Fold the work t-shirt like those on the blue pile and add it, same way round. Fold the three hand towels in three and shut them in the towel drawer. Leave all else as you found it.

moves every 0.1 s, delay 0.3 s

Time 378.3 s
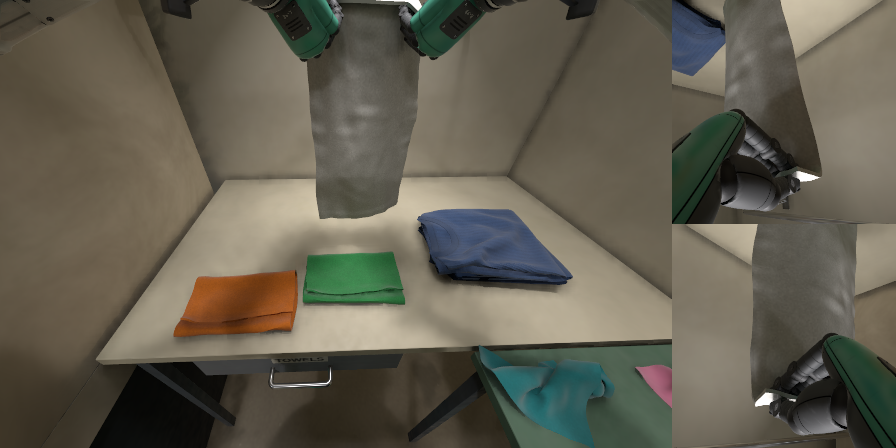C540 R534496375482475595456589515000t514540625i522550626m503550625r487548622l471551610e603528279 L487496373515475596457411484000t516461625i522449626m502453625r487452622l472451610e408516280 E497534

hold
hold
hold
hold
hold
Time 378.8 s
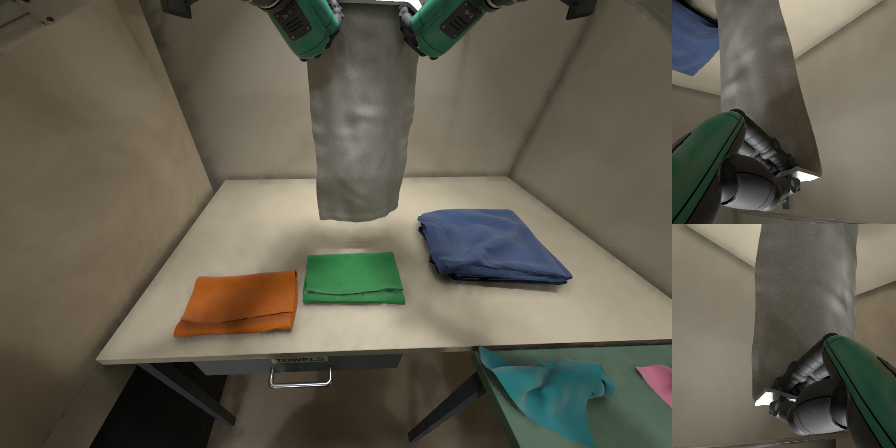C540 R534496375482475595456589515000t514540625i522550626m503550625r487548622l471551610e603528279 L487496373515475596457411484000t516461625i522449626m502453625r487452622l472451610e408516280 E497534

hold
hold
hold
hold
hold
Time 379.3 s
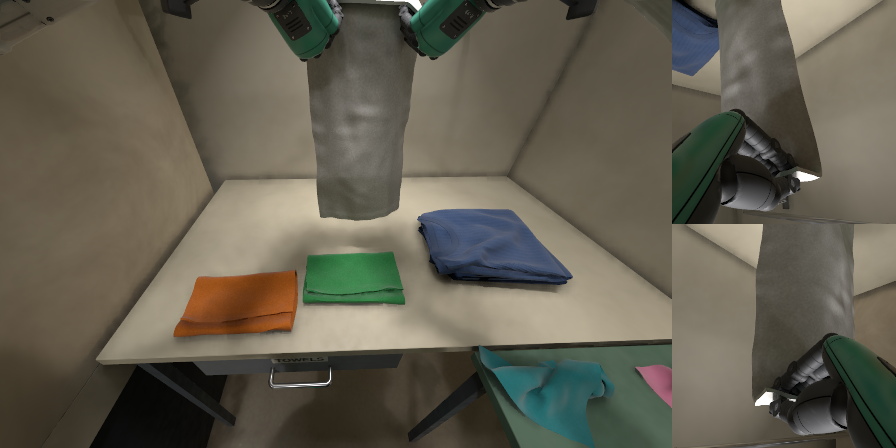C540 R534496375482475595456589515000t514540625i522550626m503550625r487548622l471551610e603528279 L487496373515475596457411484000t516461625i522449626m502453625r487452622l472451610e408516280 E497534

hold
hold
hold
hold
hold
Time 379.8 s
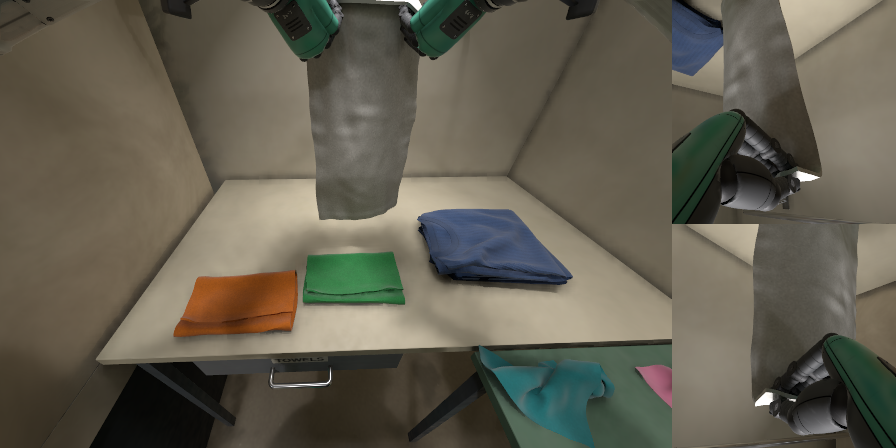C540 R534496375482475595456589515000t514540625i522551626m503550625r487548622l471551610e603528279 L487496373515475596457411484000t516461625i522449626m502453625r487452622l472451610e408516280 E497534

hold
hold
hold
hold
hold
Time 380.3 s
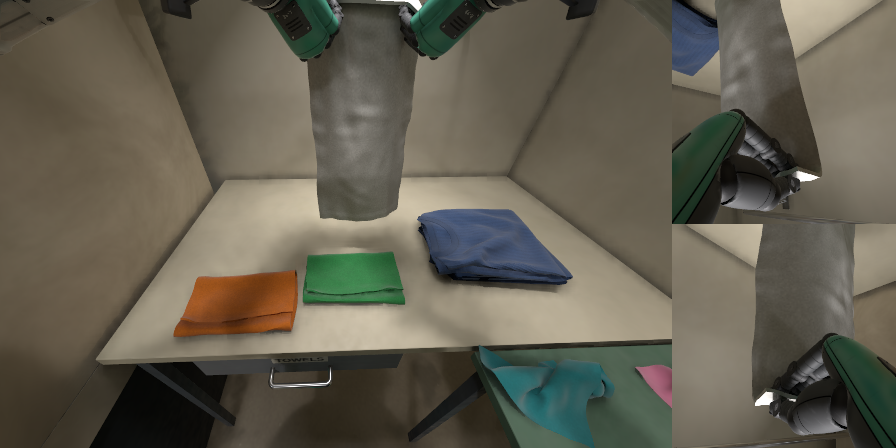C540 R534496375482475595456589515000t514540625i522551626m503550625r487548622l471551610e603528279 L487496373515475596457411484000t516461625i522449626m502453625r487452622l472451610e408516280 E497534

hold
hold
hold
hold
hold
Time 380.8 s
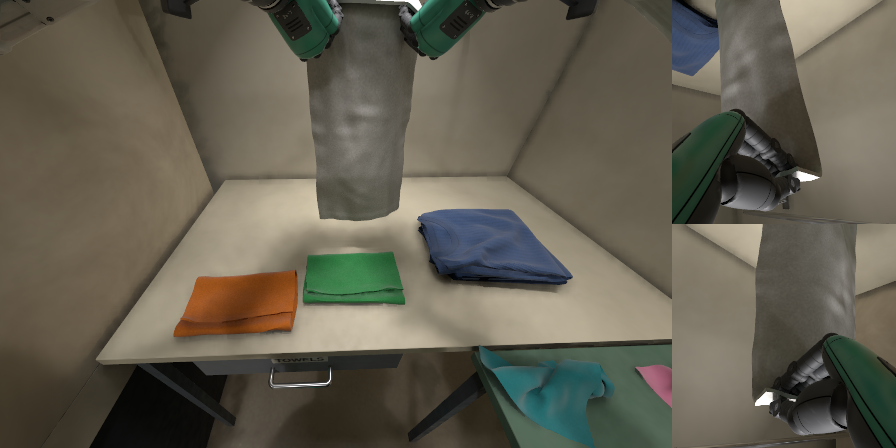C540 R534496375482475595456589515000t514540625i522551626m503550625r487548622l471551610e603528279 L487496373515475596457411484000t516461625i522449626m502453625r487452622l472451610e408516280 E497534

hold
hold
hold
hold
hold
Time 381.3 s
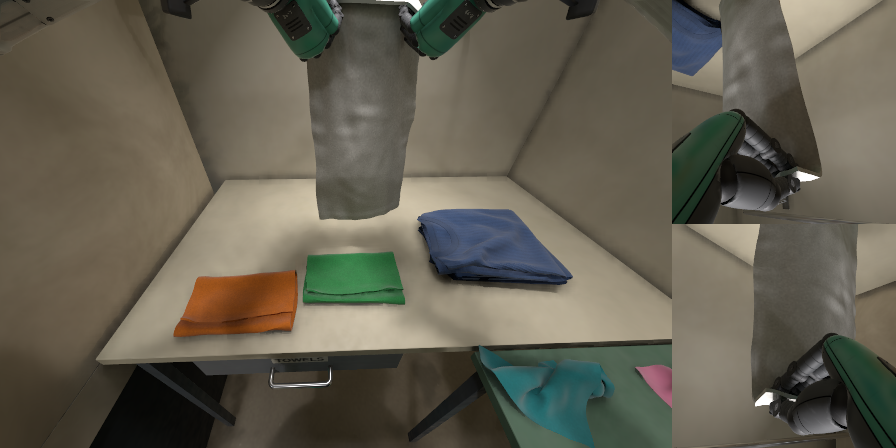C540 R534496375482475595456589515000t514540625i522551626m503550625r487548622l471551610e603528279 L487496373515475596457411484000t516461625i522449626m502453625r487452622l472451610e408516280 E497534

hold
hold
hold
hold
hold
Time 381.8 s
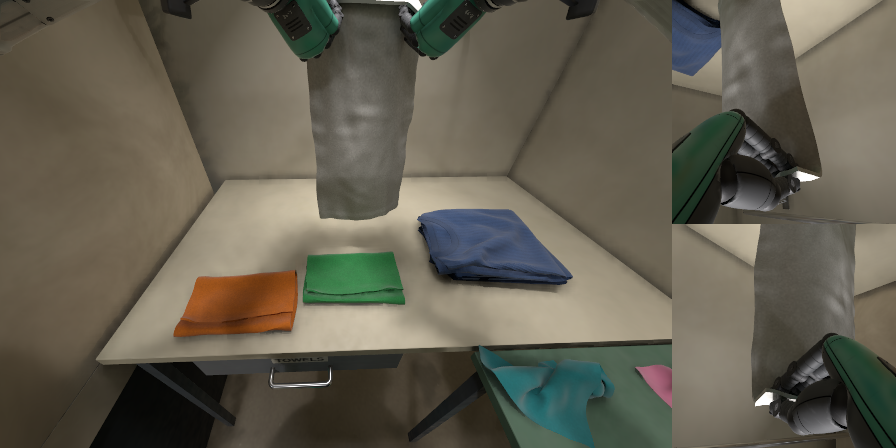C540 R534496375482475595456589515000t514540625i522551626m503550625r487548622l471551610e603528279 L487496373515475596457411484000t516461625i522449626m502453625r487452622l472451610e408516280 E497534

hold
hold
hold
hold
L499500501499499499500
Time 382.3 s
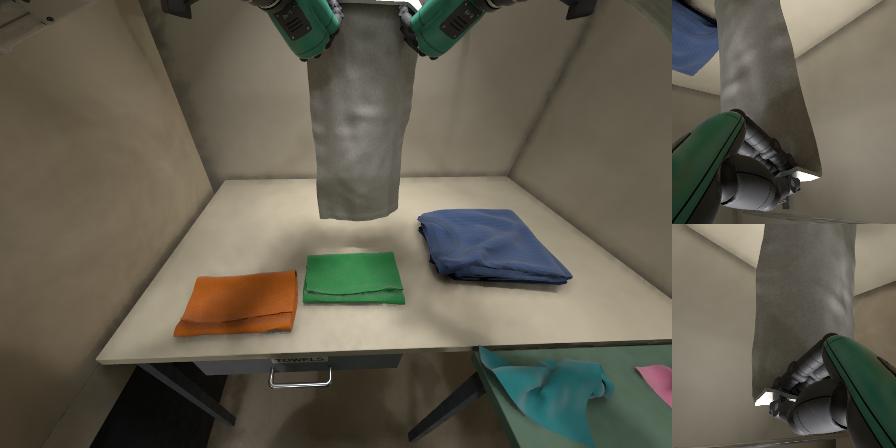C540 R534496375482475595456589515000t514540625i522551626m503550625r487548622l471551610e603528279 L487496373515475596457411484000t516461625i522449626m502453625r487452622l472451610e408516280 E497534

R501501502498499501500 L498501502497499499500
R500503503495499501500 L498502504495499499500
R499505506492500502500 L497504506493499498500
R498507507490500502500 L497507508490498497500
R498508508489500502500 L496509509489498497500
R498508508489500502500 L497509508489498497500
R499509508489500503500 L497509508489497497500
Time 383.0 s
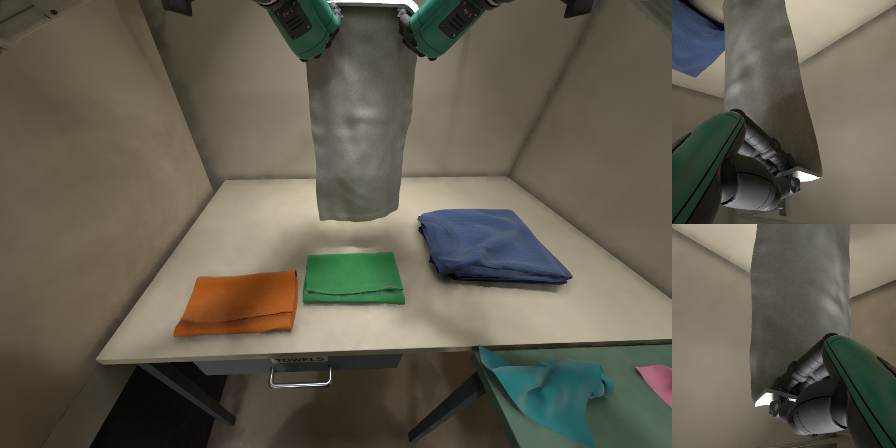C540 R533498376482481597455589509000t514540625i522550626m503550625r487548622l471551610e602528280 L487498374514481597456411489000t516461625i522449626m502453625r487452622l472451610e409515281 E497534

R499509507489499503500 L497509508489497497500
R499510507489500503500 L498510508489498497500e511497504
R499510507488501503500 L497510507489498497500e510496503
R499511507488501503500l502497499 L497510507488497497500
R499511506489501503500 L497511507488497496500
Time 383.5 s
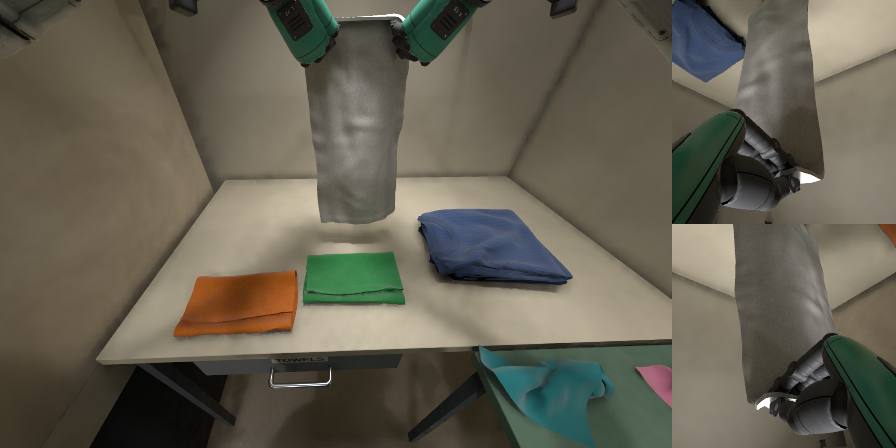C540 R532503380483499598452587492000t514540625i522550626m503550625r487548622l471551610e596526284 L486503378510499600451413504000t515461625i522449626m502453625r487452622l472451610e414515283 E497534

R500512506489502503500 L497513507489498496500
R500512506489502502500e488494506 L497513507490498496500
R501510505491502502500e491496504 L497510506491498497500
R501506503494501502500e494498503 L497507504493498498500
R502505502496501502500e498500500 L498506502
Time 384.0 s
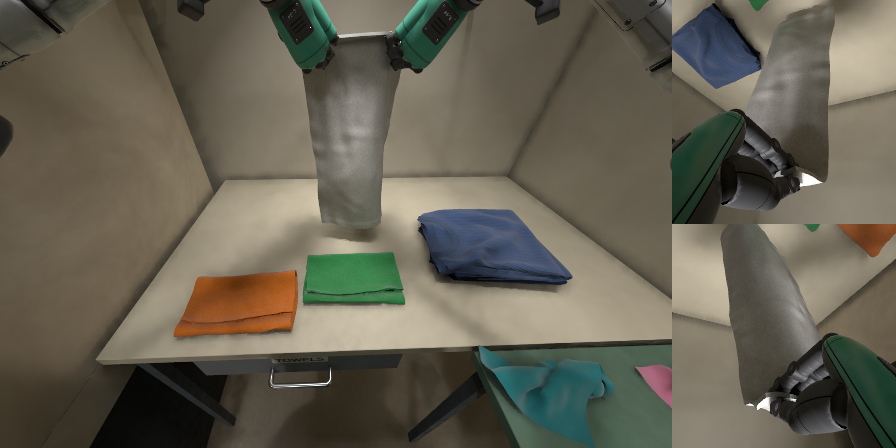C540 R531510384484518597448582476000t514540625i522550626m503550625r487548622l471551610e590524288 L485510381507518598446418519000t515461625i522449626m502453625r487451623l472451610e420514285 E497534

Re499498500
hold
hold
hold
hold
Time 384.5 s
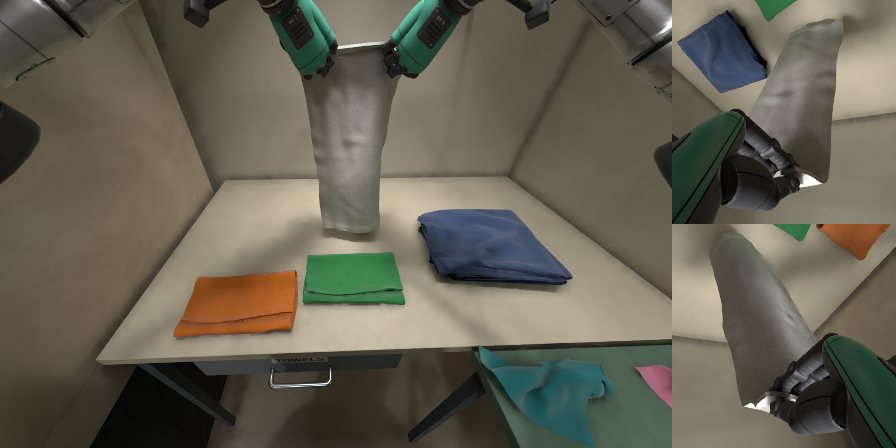C540 R531513385486528595446578469000t514540625i522550626m503550625r487548622l471551610e587522289 L485513383506527596444421526000t515461625i522449626m502453625r487451623l472451610e423515287 E497534

E500501
E500511
E500525
E500531
E500524
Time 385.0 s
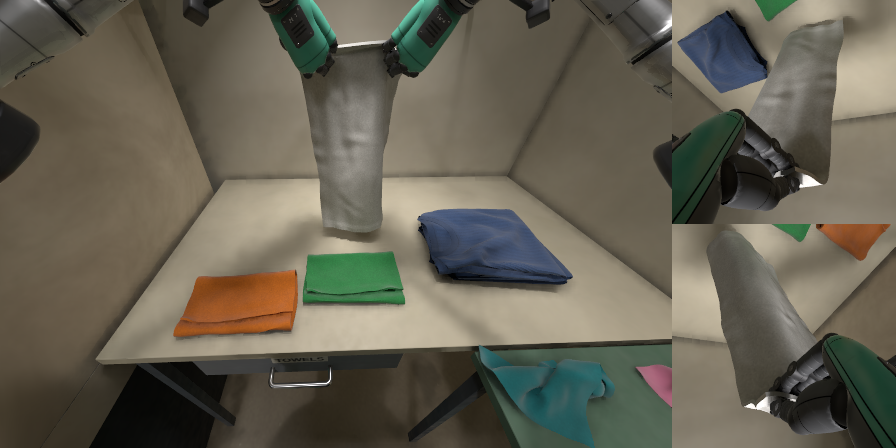C540 R531513385486528595446578469000t514540625i522550626m503550625r487548622l471551610e587522289 L485513383506527596444421526000t515461625i522449626m502453625r487451623l472451610e424515287 E497535

hold
hold
hold
hold
hold
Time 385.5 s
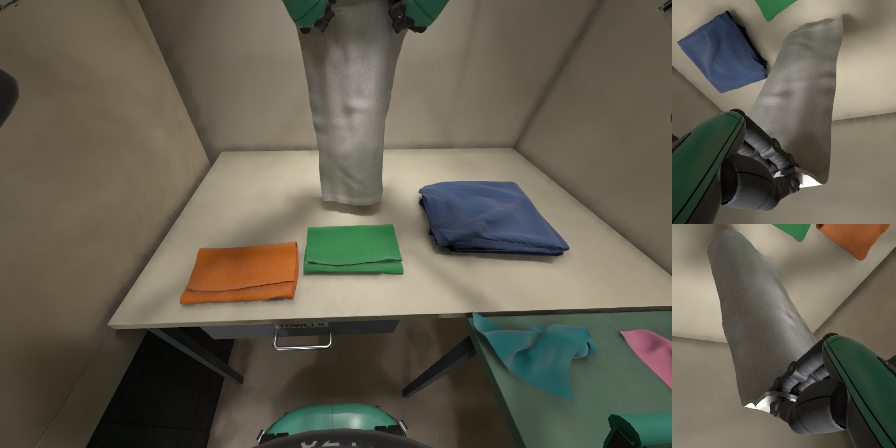C546 R531510386486528595446578469000t514540625i522550626m503550625r487548622l471551610e587519290 L485510383506527596444421526000t515461625i522449626m502453625r487451623l472451610e424512287 E497541

hold
hold
hold
hold
hold
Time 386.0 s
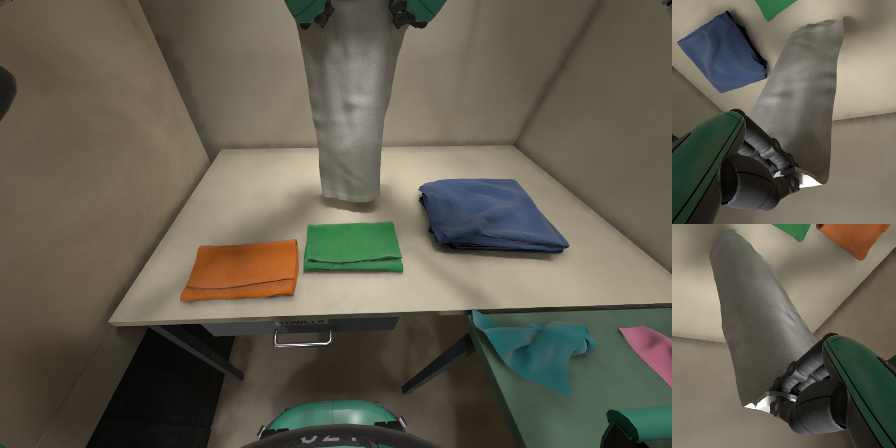C546 R531510386486528595446578469000t514540625i522550626m503550625r487548622l471551610e587519290 L485510383506527596444421526000t515461625i522449626m502453625r487451623l472451610e424512287 E497541

hold
hold
hold
hold
hold
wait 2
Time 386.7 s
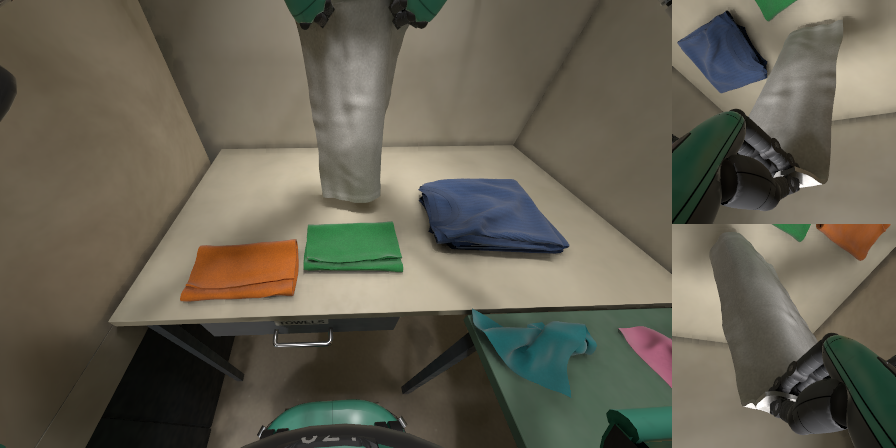C546 R531510386486528595446578469000t514540625i522550626m503550625r487548622l471551610e587519290 L485510383506527596444421526000t515461625i522449626m502453625r487451623l472451610e424512287 E497541

hold
hold
hold
hold
hold
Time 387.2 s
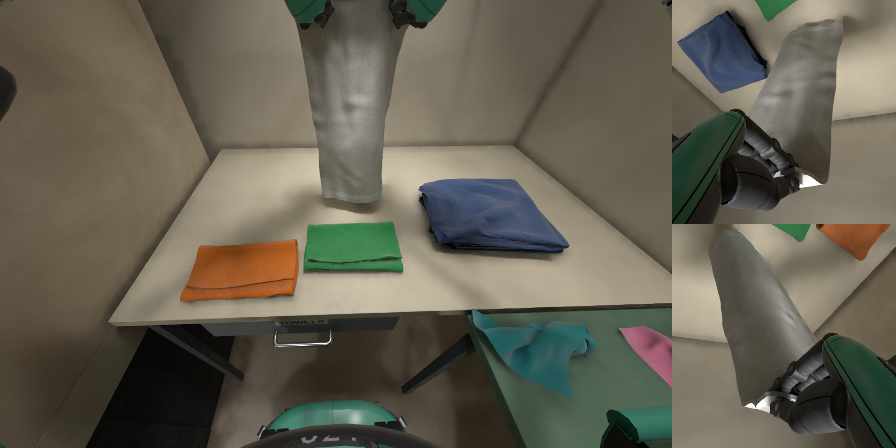C546 R531510386486528595446578469000t514540625i522550626m503550625r487548622l471551610e587519290 L485510383506527596444421526000t515461625i522449626m502453625r487451623l472451610e424512287 E497541

hold
hold
hold
hold
R502505499499500501500 L498505500498499499500
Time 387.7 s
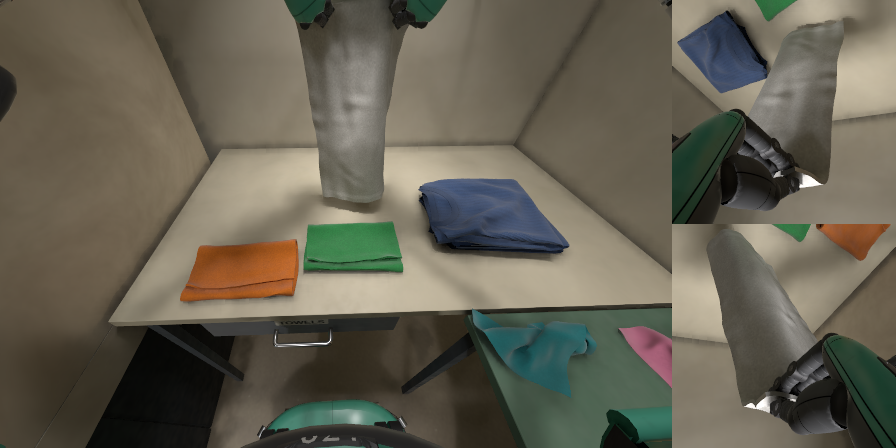C546 R531510386486528595446578469000t514540625i522550626m503550625r487548622l471551610e587519290 L485510383506527596444421526000t515461625i522449626m502453625r487451623l472451610e424512287 E497541

R502510498497500502500 L498511499496499498500
R502517497494501502500 L499518497494498497500
R502521494492501503500 L499522495493498497500
R502522490492502503500 L499523491492498496500
R502520487492502504500 L498521487492498496500
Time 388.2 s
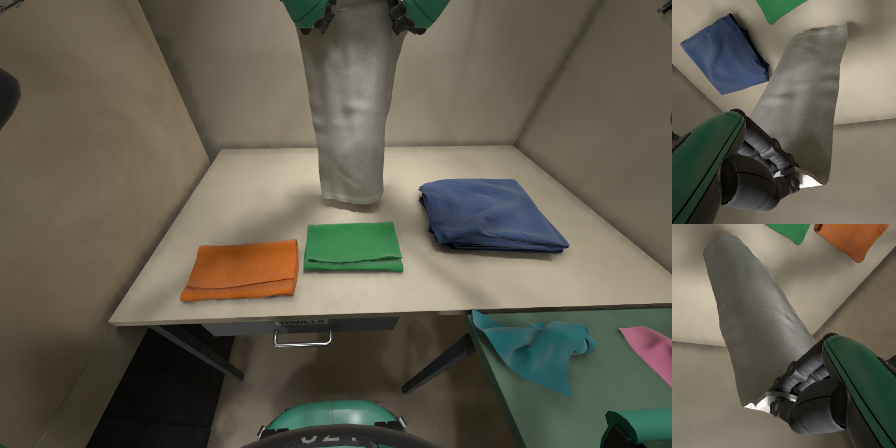C546 R531513385486530594445577467000t514540625i522550626m503550625r487548622l471551610e587520290 L485513383506531595443423528000t515461625i522449626m502453625r487451623l472451610e423512288 E497541

R503518484493502504500 L498519484493498496500
R503517482493501503500 L499517482493498497500
R503517481493502503500 L499518481492498497500e487504496
R503517481492502503500 L498517481492497497500
R503517481492502503500 L498518482493497497500
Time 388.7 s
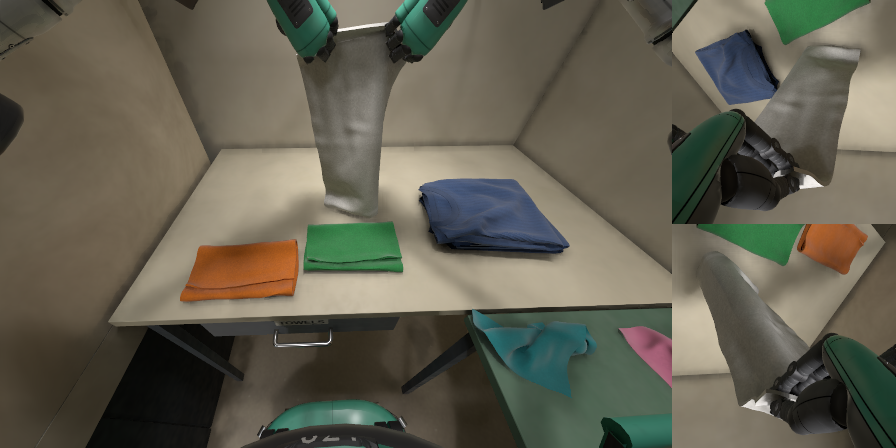C546 R531524379487542590441570459000t514540625i522550626m503551625r487548622l471552610e591525289 L485524377505542591437431536000t515461625i522449626m502452625r487451623l472451610e419517288 E497541

R503516481493502503500e514505490 L498518482493497497500r501506497
R503517481493502503500 L498518482492497497500
R504516481493502503500 L499517482492497497500
R504518481492503503500 L498519482492497497500
R504517482492503503500 L498518482493497497500
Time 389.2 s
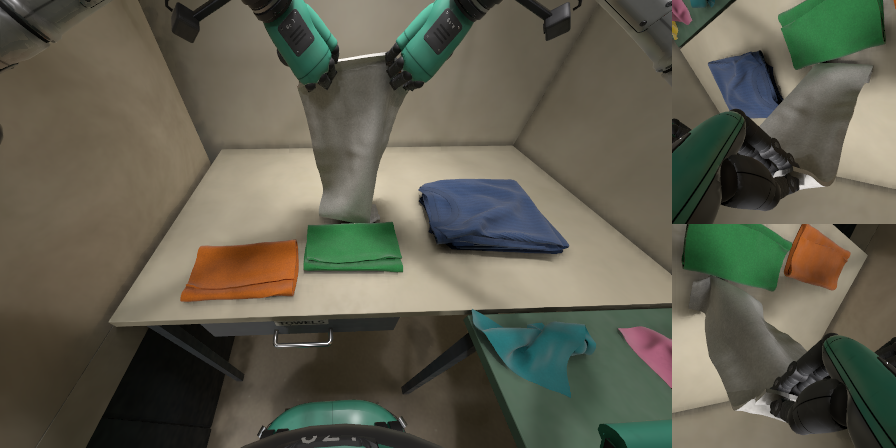C546 R531534369488552584438562453000t514541625i522550626m503551625r487548622l471552610e597529286 L486534367505552585433438541000t515461625i522449626m502452625r487451623l472450610e413521286 E497541

R503516482492503503500 L498518482493497497500
R503516481493502503500 L498518481492497497500
R504515480493502503500 L498517481492497498500
R505516481493503503500 L498516481492497498500
R505515481493503503500 L498517481492497497500
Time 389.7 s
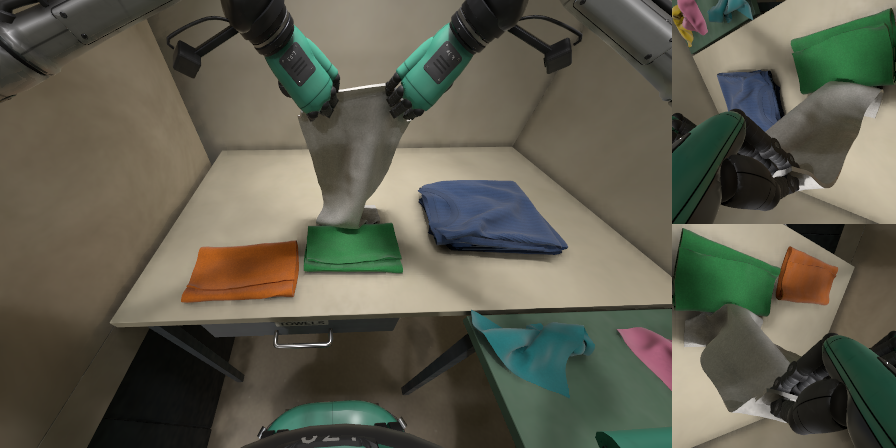C546 R531544359490563577434554448000t514541624i522550626m503551625r487548622l471553611e601533283 L486543357504562578429447546000t515460625i522449626m502452625r487451622l472450610e408524285 E497541

R504514481493503503500 L497516482493497497500
R503511484494502503500 L497513485494497498500
R503508489495502502500 L497510489495497498500
R504504495 L497506494
R504501498
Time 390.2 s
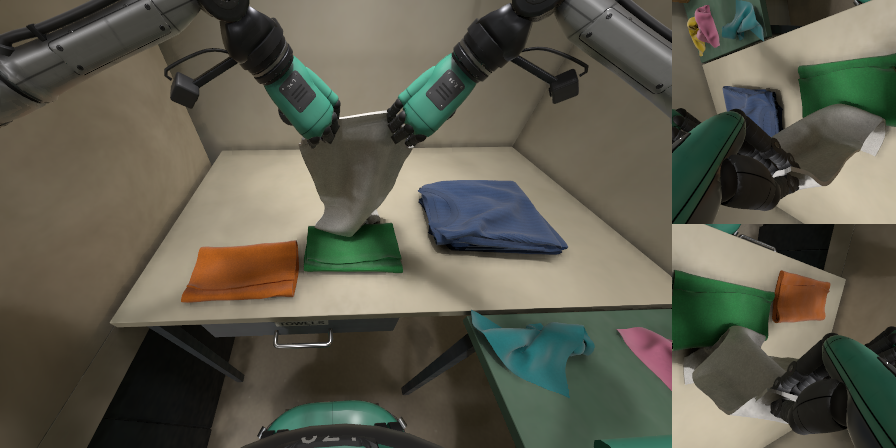C546 R532552349490571570431546444000t514541624i522550626m503551625r487548623l470554611e606536278 L487551347504571571426455550000t515460625i522449626m502452626r487451623l472450610e404528283 E497541

hold
R504499501500501502500
hold
hold
hold
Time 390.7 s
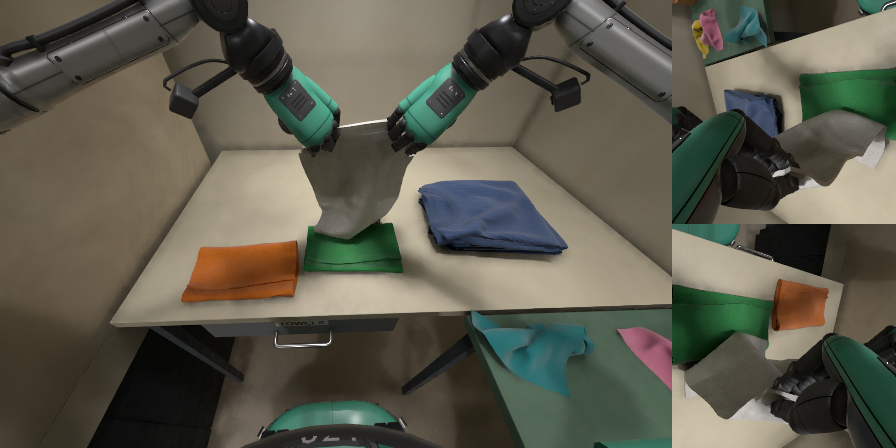C546 R532554346491573568431544443000t514541624i522550626m503551625r487549623l470554611e607537277 L487553344505573568425457550000t515460625i522449626m502451626r487450623l471450610e402530282 E497541

hold
hold
hold
hold
hold
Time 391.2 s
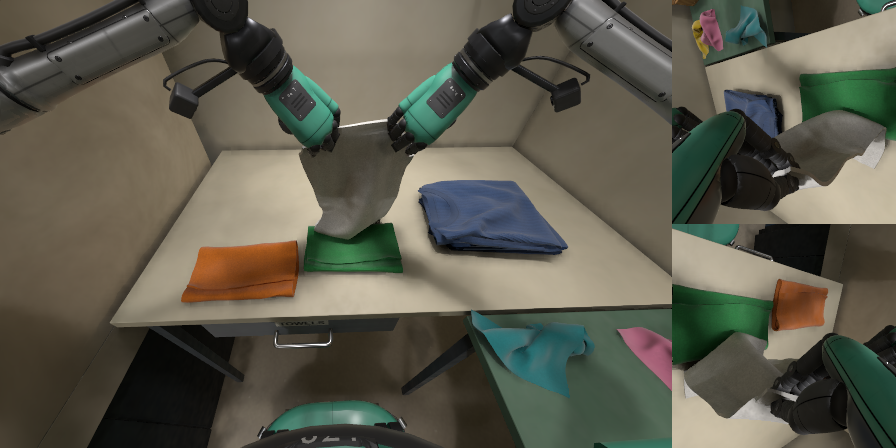C546 R532554346490573568430543443000t514541624i522550626m503551625r487549623l470554611e607537277 L487553344505573568425457550000t515460625i522449626m502451626r487450623l471450610e402530282 E497541

hold
hold
hold
hold
hold
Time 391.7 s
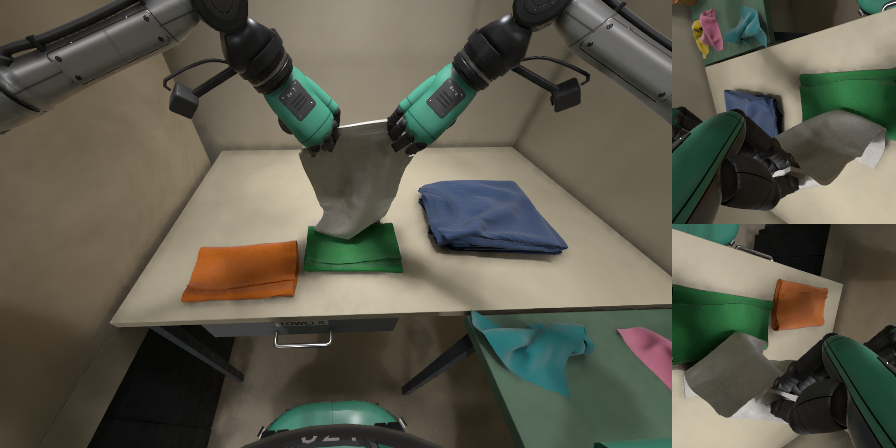C546 R532554346490573568430543443000t514541624i522550626m503551625r487549623l470554611e607537277 L487553344505573568425457550000t515460625i522449626m502451626r487450623l471450610e402530282 E497541

hold
hold
hold
hold
hold
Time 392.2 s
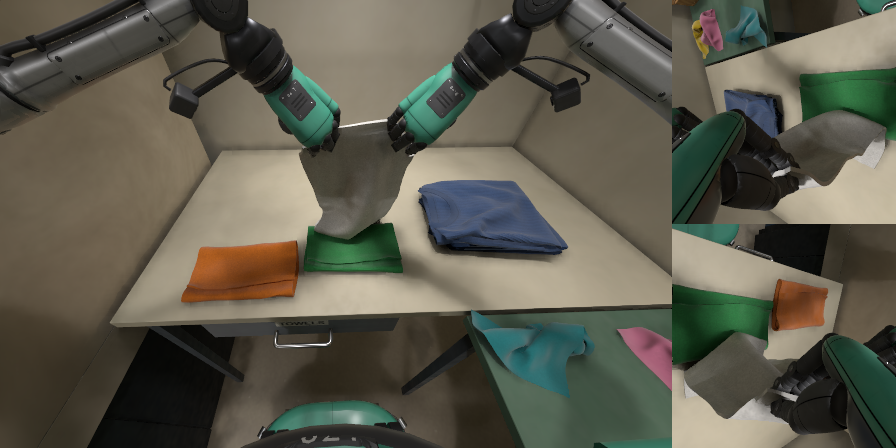C546 R532554346490573568430543443000t514541624i522550626m503551625r487549623l470554611e607537277 L487553344505573568425457550000t515460625i522449626m502451626r487450623l471450610e402530282 E497541

hold
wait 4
R503498502 L496500502500499500500
R503494506503500500500 L496496506503500501500
R503488511507499499500 L497490511506500503500
R503482517511498498500 L497484517510502505500
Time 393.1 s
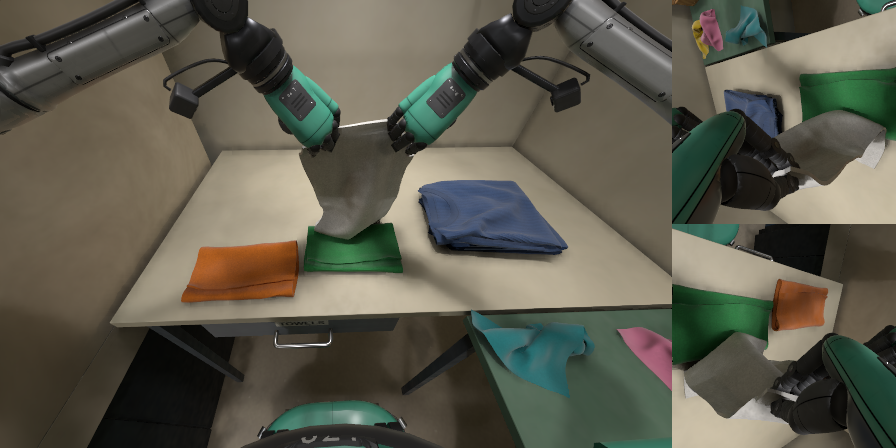C546 R532554346490573568430543443000t514541624i522550626m503551625r487549623l470554611e607537277 L487553344505573568425457550000t515460625i522449626m502451626r487450623l471450610e402530282 E497541

R502478521515497496500e497490503 L497479522514503506500
R502476523517496495500 L496477524516503507500e505488501
R501475523517496495500 L496477523516503507500e506486501
R501475522517496495500 L497477522516504507500
R501477520517496495500 L498478521516504507500
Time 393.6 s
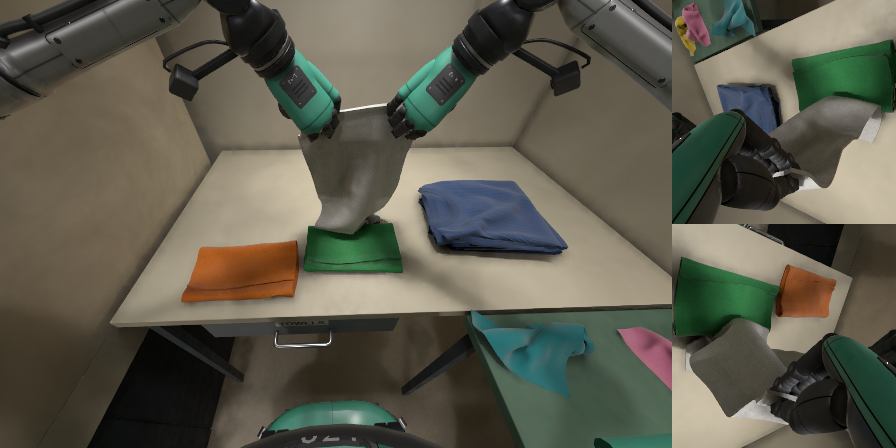C546 R532547353491564577435554447000t514541624i522550626m503551625r487548623l471554611e605534279 L487547350503563577430446547000t515460625i522449626m502452626r487451623l472450610e405527283 E497541

R501478519517496495500 L498479520516504508500
R501478518517496494500 L498479519516504508500
R501479517517497493500 L498480518516502509500
R500480517517499492500 L499481517516501509500
R500480516517500492500 L499480516516500510500
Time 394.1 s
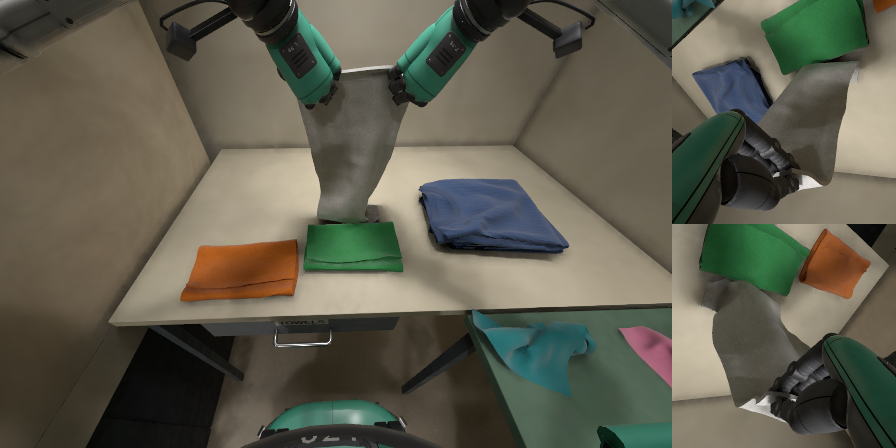C546 R531534364489541591445574461000t514541624i522550626m503551625r487548622l472551610e603530281 L486534361503540591442426534000t515460625i522449626m502452625r487453622l473451609e408520284 E497541

R500480515517500492500 L499481515516500510500
R500481514517499492500 L499482514516500509500
R500483513516499492500 L499484513516500509500
R500485512516500492500 L499485512516500510500
R500486511516500491500 L499486511515500510500e503493499
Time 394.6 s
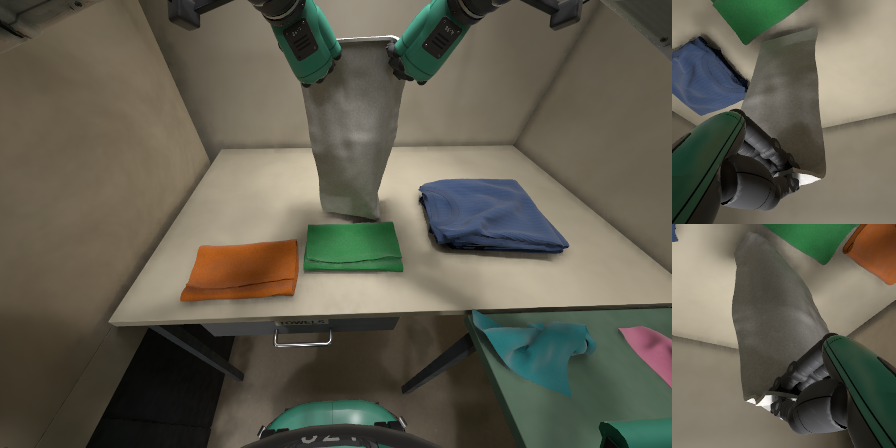C546 R531523372491514599457589483000t514541624i522551626m503551625r487548622l472549609e601529282 L485523370500515599456411513000t515460625i522449626m502452625r488455621l473451609e411517284 E497541

R500488510516501491500 L499488510515499510500e503493499
R500489509516503491500 L499490508515498510500
R500492508515504490500 L500492507514497511500
R500493507514503490500 L500493506513496511500
R501495505512503492500 L499495505511497509500
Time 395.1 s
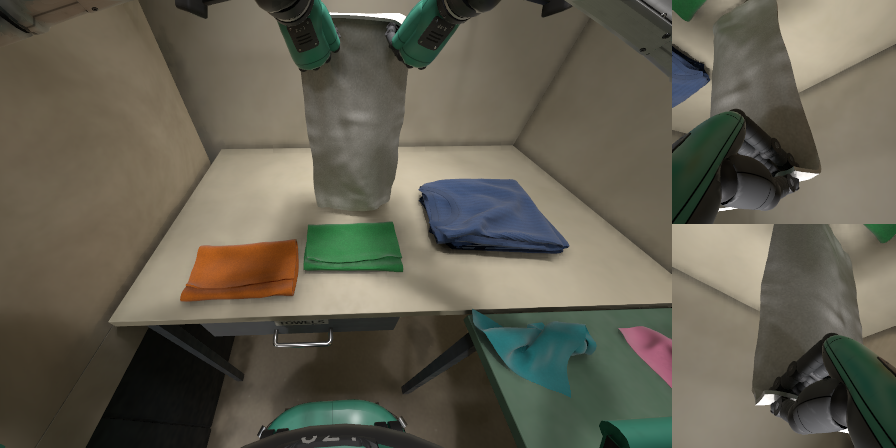C546 R532515379491488599472595509000t514541624i522551626m503551625r487548622l473548609e601528283 L484515377500488599472405488000t515460625i522449626m502452625r488456620l472451609e412514284 E497541

R501496503509502495500 L499497503508498506500
R500498501505501497500 L499498501505499503500
L500499500
hold
hold
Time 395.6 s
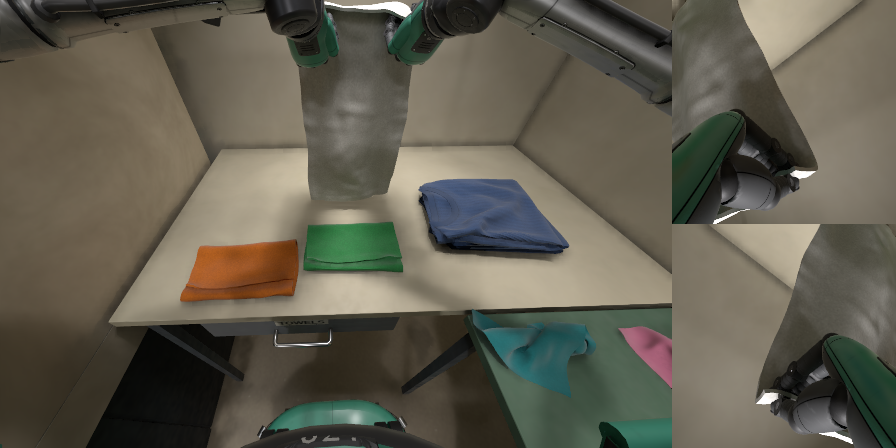C546 R532511382493467594487594532000t514542624i522551626m503551625r487548622l473548609e600529283 L484511380499467594489406467000t515460625i522449626m502453625r488456620l472451609e415513284 E497541

hold
hold
R500499499
L500499499
hold
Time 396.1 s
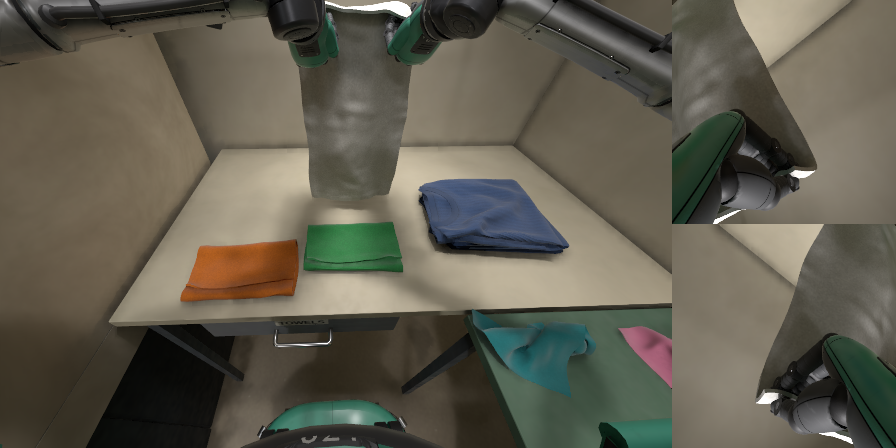C546 R532511382493466594488593533000t514542624i522551626m503551625r487548622l473548609e600530284 L484511380499465594490407465000t515460625i522449626m502453625r488456620l472451609e415513285 E497541

hold
hold
hold
hold
L500500499e500505502
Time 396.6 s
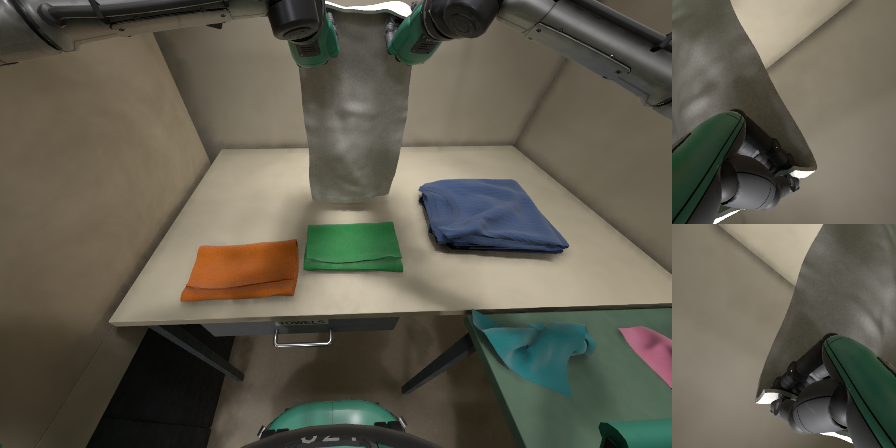C546 R532511382493466594488593533000t514542624i522551626m503551625r487548622l473548609e600529284 L484511380499465594490407465000t515460625i522449626m502453625r488456620l472451609e415513285 E497541

L501500499e499519506
R500500499e502497498 Le502530511
L500499500e504536511
Le506537510
Le509537509
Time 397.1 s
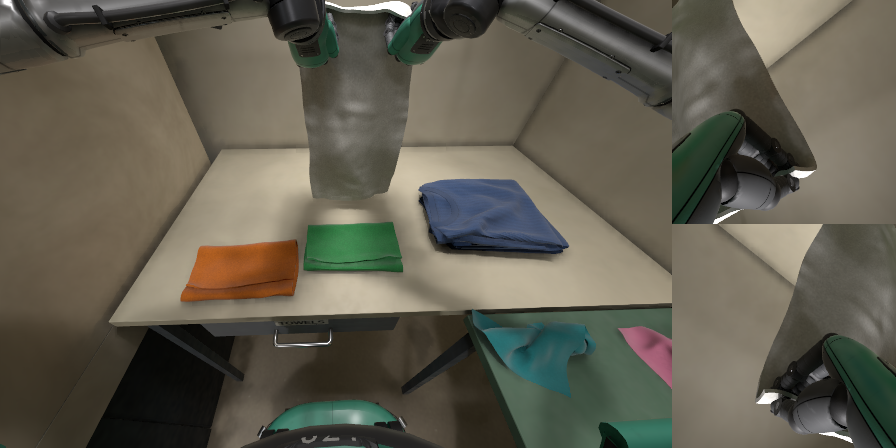C546 R532511382493466594488593533000t514542624i522551626m503551625r487548622l473548609e600529284 L484511380499466594490407466000t515460625i522449626m502453625r488456620l472451609e415516286 E497541

Le512538508
Le515536506
L500499500e518536505
Le519535503
L499500500e515525502
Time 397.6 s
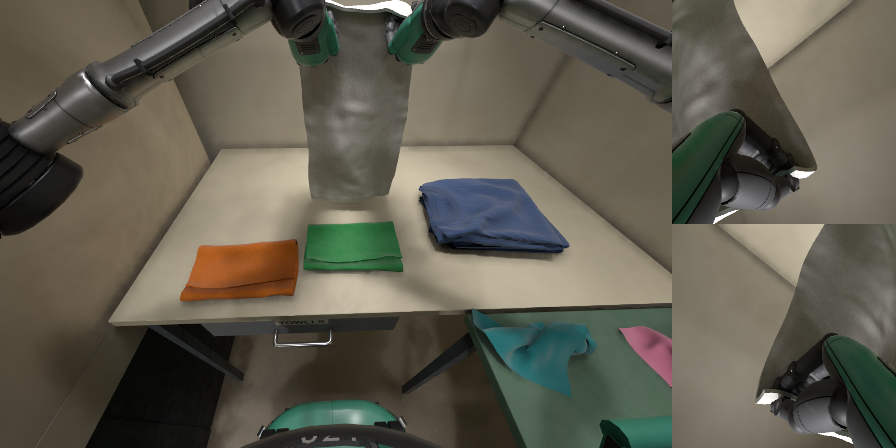C546 R532511382493466594488593533000t514542624i522551626m503551625r487548622l473548609e600528283 L484511380499466594490406466000t515460625i522449626m502453625r488456620l472451609e418534291 E497541

hold
hold
hold
hold
hold
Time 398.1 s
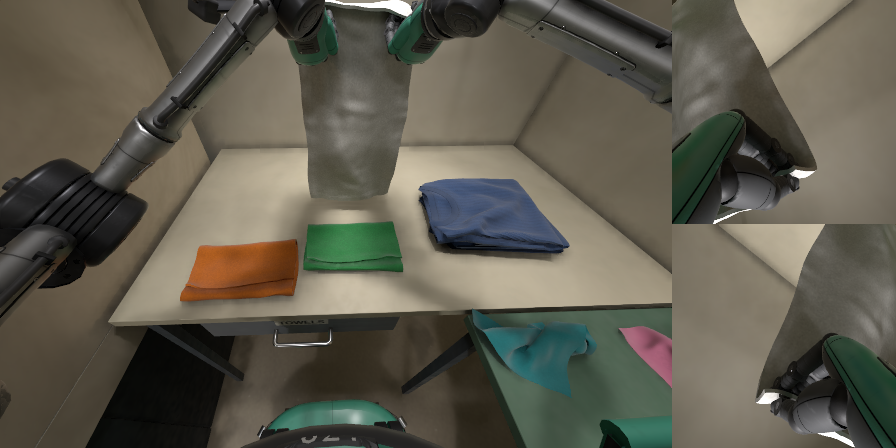C546 R532511382493466594488594533000t514542624i522551626m503551625r487548622l473548609e600528283 L484511380499466594490406466000t515460625i522449626m502453625r488456620l472451609e426548292 E497541

hold
hold
hold
hold
hold
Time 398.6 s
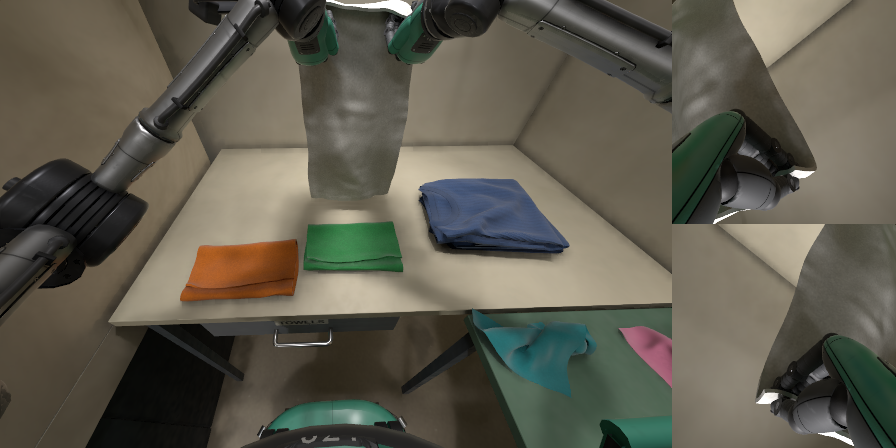C546 R532511382493466594488593533000t514542624i522551626m503551625r487548622l473548609e600528283 L484511380499466594491407466000t515460625i522449626m502453625r488456620l472451609e426548292 E497541

hold
hold
hold
hold
hold
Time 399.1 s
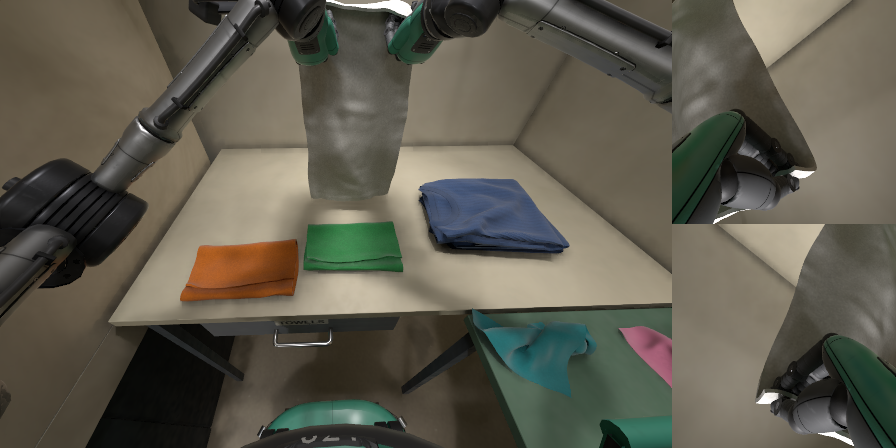C546 R532511382493466594488593533000t514542624i522551626m503551625r487548622l473548609e600528283 L484511380499466594491407466000t515460625i522449626m502453625r488456620l472451609e426548292 E497541

hold
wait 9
R500505500 L500505500
R500511500 L500511500
R500518501499500500500 L500518500499500500500
R500521500 L500521499
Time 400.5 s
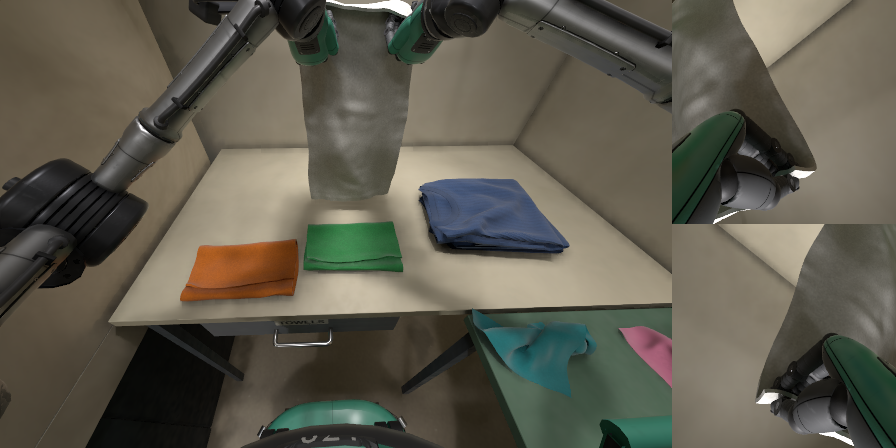C546 R532511382493466594488593533000t514542624i522551626m503551625r487548622l473548609e600528283 L484511380499466594491407466000t515460625i522449626m502453625r488456620l472451609e426548292 E497541

R500523495499500500500 L500523495499500500500
R500521489498500500500 L500521490498500500500
R501519485498500500500 L501519485
R501517482498500500500 L501517482498500500500
R501517481497500500500 L501517481497500499500
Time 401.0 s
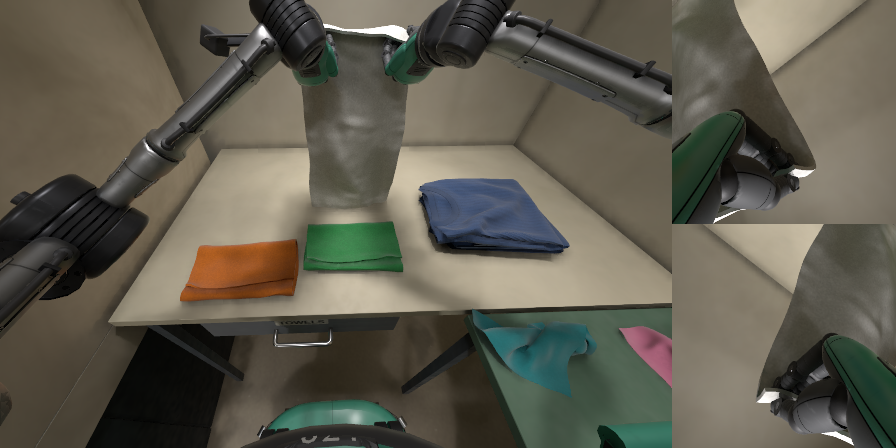C546 R532520381493467594488594532000t514542624i522551626m503551625r487548622l473548609e602532282 L484520379499467594491406467000t515460625i522449626m502453625r488456620l472451609e423553291 E497541

R500516481496500501500 L501516481496500498500
R500516482495499502500 L501516482495500498500
R500516482495499503500 L501516482495501497500
R501516481494499503500 L500516481495501496500
R501515481494499503500 L500516480494501496500
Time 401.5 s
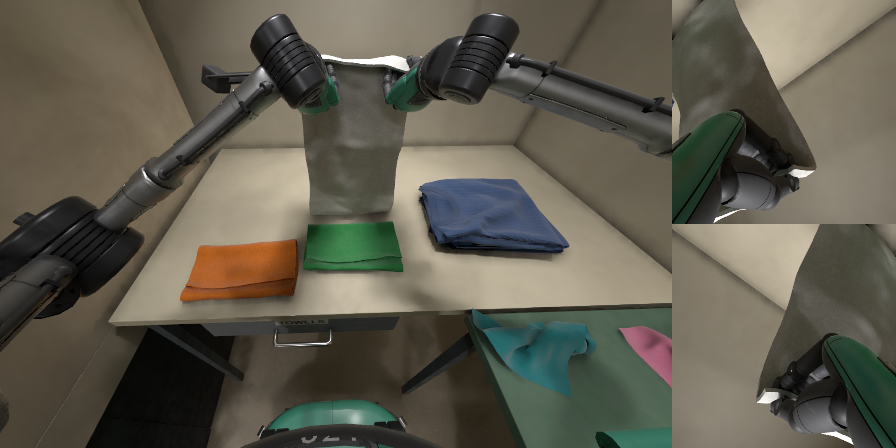C546 R532529373493472596487595527000t514542624i522551626m503551625r487548622l473548609e606535279 L484529371499472596489405472000t515460625i522449626m502453625r488456620l472451609e420558288 E497541

R501515481494499503500 L501515480494501497500
R501515481494499503500 L501515481494501497500
R501515480493499503500 L501514481494501497500
R501514480494499503500 L501514480494500496500
R500513479494499503500 L501513479494500496500
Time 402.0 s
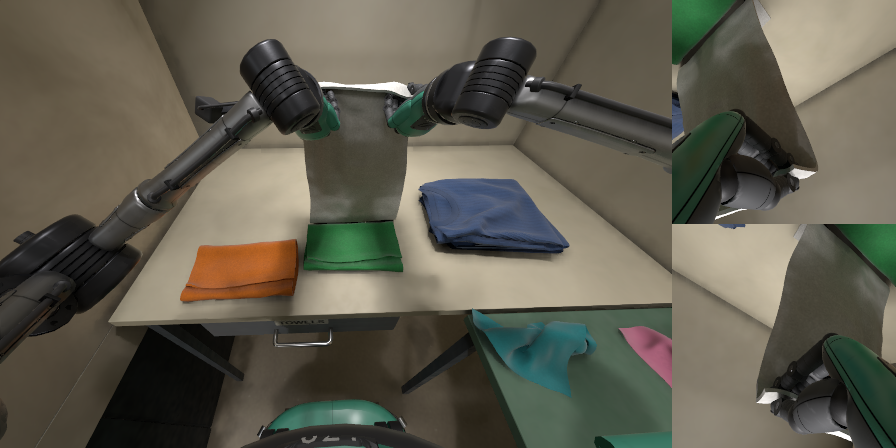C546 R533538363492481598482597517000t514542624i522551626m503551625r487548622l473548609e610537274 L485538361499481598483403481000t515460625i522449626m502453625r488456620l472451609e417563285 E497541

R500513480494499503500 L501513480494501497500
R500510483495499502500 L500510483495501498500e500510495
R501507488496499501500 L500507488496501498500e501508496
R501503494 L500503494
R500501498499500501500 L500501498
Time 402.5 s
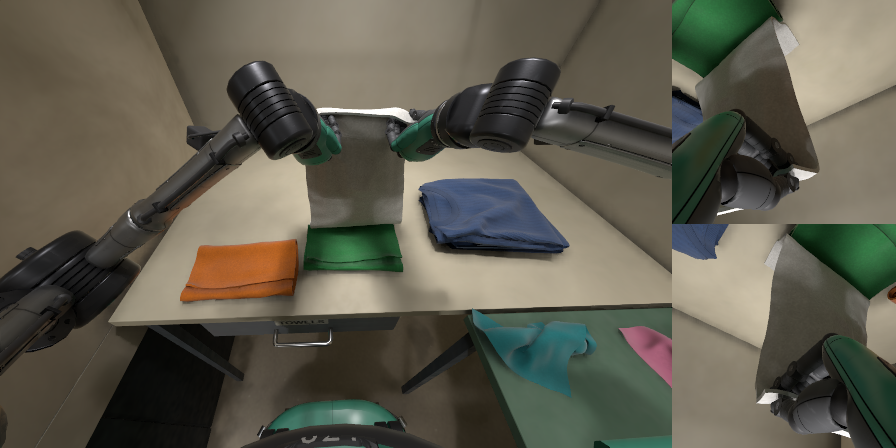C546 R533546353491491599476597506000t514542624i522551626m503551625r487548622l473548609e614538268 L485546351500491600477403492000t515460625i522449626m502452625r488456620l472451609e416568283 E497541

hold
hold
hold
hold
hold
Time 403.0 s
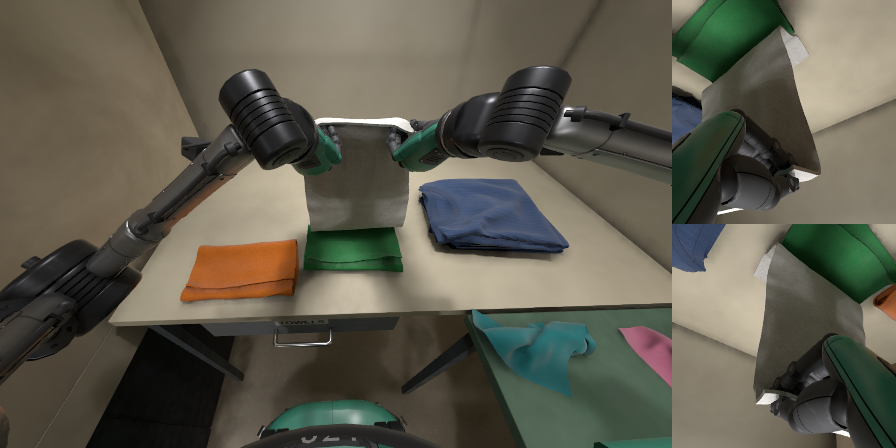C546 R533548349490495599475597502000t514542624i522551626m503551625r487548622l473548609e615538267 L485548347501495600475403495000t515460625i522449626m502452625r488456620l472451609e416570282 E497541

hold
hold
hold
hold
hold
